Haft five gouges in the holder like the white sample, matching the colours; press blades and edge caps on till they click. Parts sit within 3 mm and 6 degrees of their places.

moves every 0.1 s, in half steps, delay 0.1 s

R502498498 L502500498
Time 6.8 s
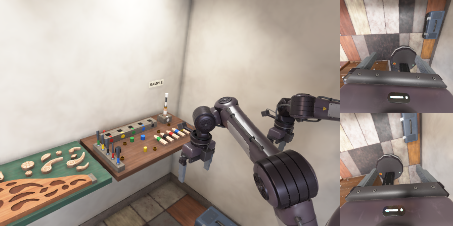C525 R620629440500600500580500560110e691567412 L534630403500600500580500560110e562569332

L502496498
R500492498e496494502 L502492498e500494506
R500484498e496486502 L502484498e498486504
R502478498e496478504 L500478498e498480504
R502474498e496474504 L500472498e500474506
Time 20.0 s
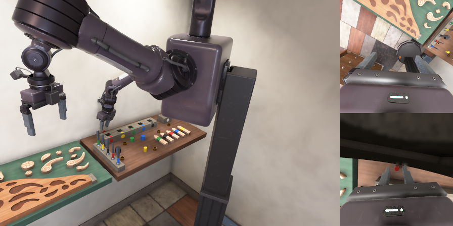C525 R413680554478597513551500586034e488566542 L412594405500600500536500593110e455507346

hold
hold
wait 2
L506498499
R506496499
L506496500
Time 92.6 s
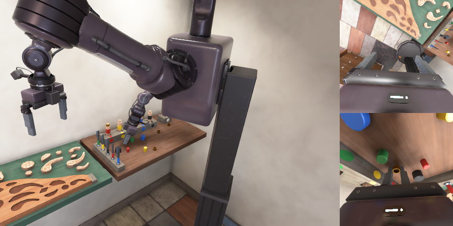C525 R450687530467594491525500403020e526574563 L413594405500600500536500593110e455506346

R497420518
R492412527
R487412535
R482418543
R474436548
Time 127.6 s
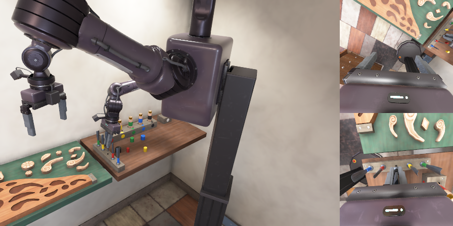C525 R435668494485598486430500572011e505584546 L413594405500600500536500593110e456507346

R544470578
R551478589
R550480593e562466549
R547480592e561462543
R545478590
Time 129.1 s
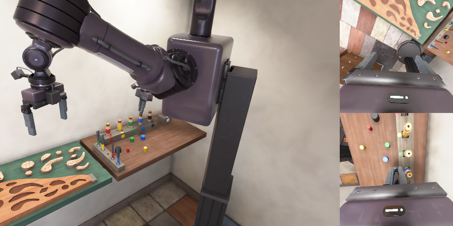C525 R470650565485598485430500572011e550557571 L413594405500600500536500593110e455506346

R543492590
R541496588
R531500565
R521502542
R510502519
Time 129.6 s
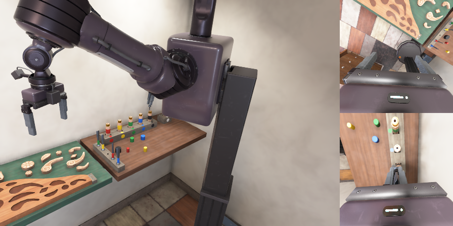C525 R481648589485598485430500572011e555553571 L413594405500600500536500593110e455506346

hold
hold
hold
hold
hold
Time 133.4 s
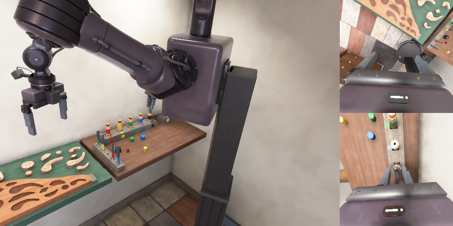C525 R480655590485598486430500572031e552555571 L413594405500600500536500593110e455506346

R445490437
R436498422
R443506411
R458510404500500500496
R478514400
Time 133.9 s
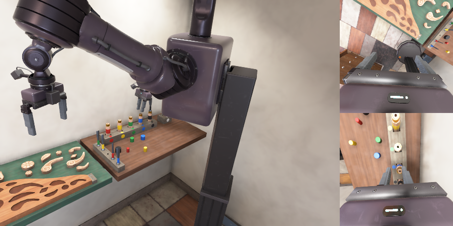C525 R466654570485598486430500572031e546559570 L413594405500600500536500593110e455506346

R493516397
R503520396
R507522396
R507522396e479522492
R501522396
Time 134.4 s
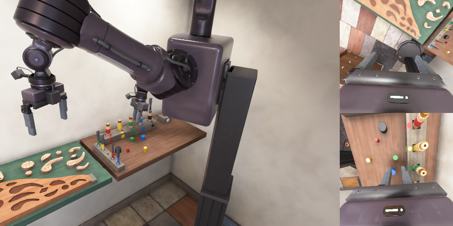C525 R464660542485598486430500572027e543565569 L413594405500600500536500593110e455507346

R497520395
R497520395
R497520397
R499520396
R499520396
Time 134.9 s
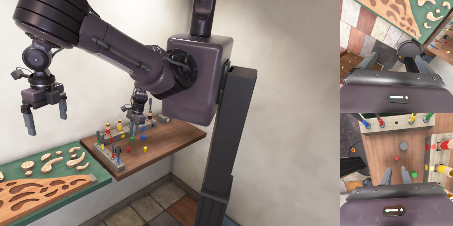C525 R463666514485598485431500572027e534575564 L413594405500600500536500593110e455507346

R497520395
R491518397e442542455
R482516400
R465512409
R455508418
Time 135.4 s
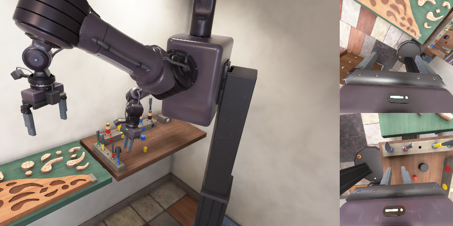C525 R460671485485598485430500572027e520587553 L413594405500600500536500593110e455507346

R457502440
R469500463
R483500485
hold
hold
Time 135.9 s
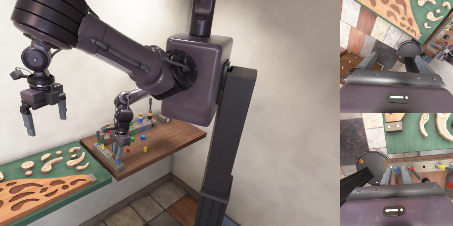C525 R450672473485598486430500572027e508592541 L413594404500600500536500593110e455507346

R504498502
hold
hold
hold
hold
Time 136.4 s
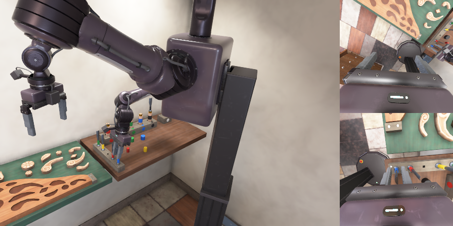C525 R451672474485598485430500572027e508592541 L413594405500600500536500593110e455507346

hold
hold
hold
R504500504
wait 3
R506506504
R507516507
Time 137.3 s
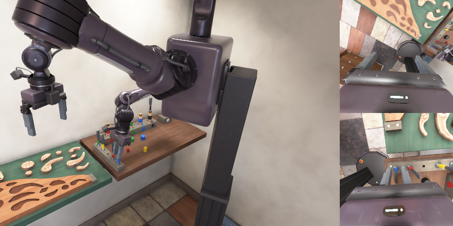C525 R451672474485598485430500572027e509592542 L413594405500600500536500593110e455507346

R508524505
R504528502
R502526500
R504520500
hold
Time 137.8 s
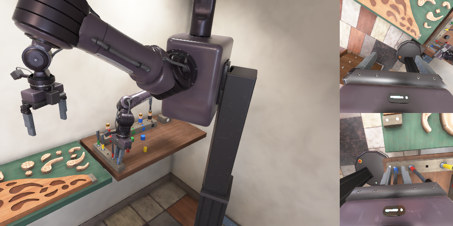C525 R452678475485598485430500572027e510593541 L413594405500600500536500593110e455507346

hold
hold
R502498502500500500473
hold
hold
R502500500
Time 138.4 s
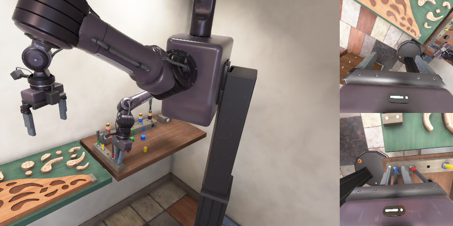C525 R452680475485598485430500572027e511593541 L413594405500600500536500593110e455507346

hold
hold
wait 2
R502492500
R502476500
R502460502
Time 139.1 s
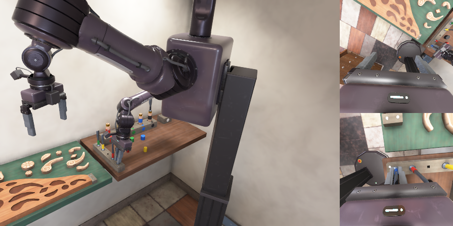C525 R452679475485598485430500572011e510593541 L413594405500600500536500593110e455507346

R502450502e489484509
R505444508e491480515
R512442521
R522452546
R530462575
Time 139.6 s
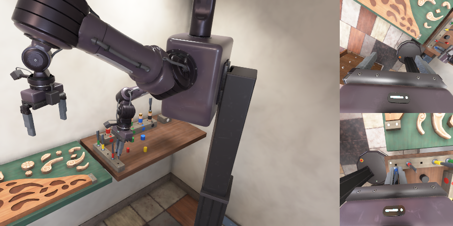C525 R453666477485598485430500572011e510589545 L413594404500600500536500593110e455507346

R532472595
R525474604
R519474608
R515476608
R513478605
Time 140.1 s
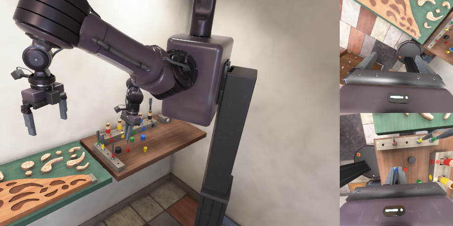C525 R459658502485598485430500572011e525579560 L413594405500600500536500593110e455507346

R513478605
R515480608
R515480610
R513480607e533458517
R513482607
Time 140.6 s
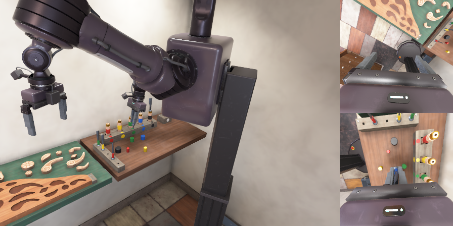C525 R462652532485598485430500572011e540567568 L413594405500600500536500593110e455507346

R513482607
R513484605
R515488606
R515494606
R515498590
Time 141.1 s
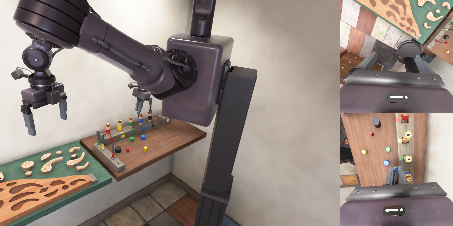C525 R466648562485598485430500572011e547559570 L413594405500600500536500593110e455507346

R511502563
R507504537
hold
hold
hold
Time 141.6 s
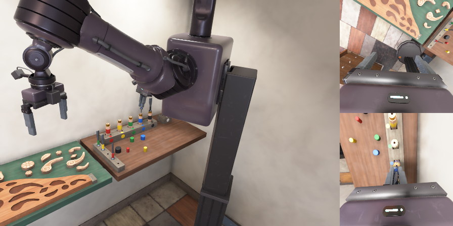C525 R468649578485598485430500572011e547559570 L413594405500600500536500593110e455507346

hold
hold
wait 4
R500496496
R500496494
hold
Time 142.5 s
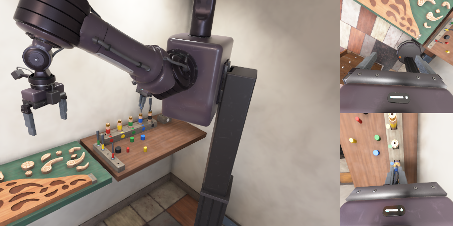C525 R468649577485598485430500572011e547559570 L413594405500600500536500593110e455507346

hold
hold
R498502498
R496506498
R498512496
R500518496
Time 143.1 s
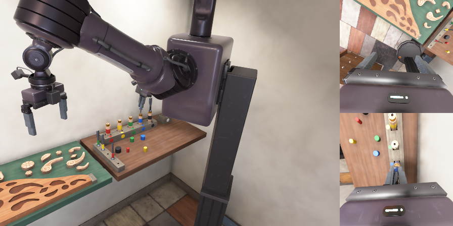C525 R467650577485598485430500572011e546559570 L413594405500600500536500593110e455507346

R502524498
R502528498
R502530498
R502530498
R500526498
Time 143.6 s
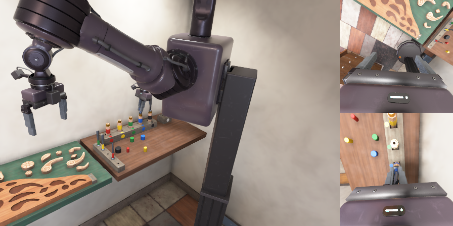C525 R467657577485598485430500572011e544562570 L413594405500600500536500593110e455507346

R504530496
R504530496
hold
hold
hold
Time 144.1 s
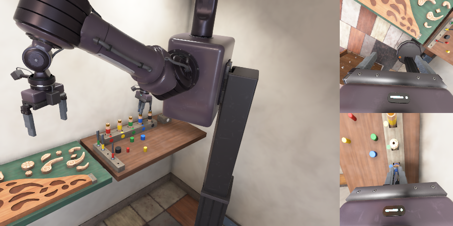C525 R466658577484598486430500572011e543563569 L413594404500600500536500593110e455506347

R504512498
R506500499500500498520
R504498498
hold
hold
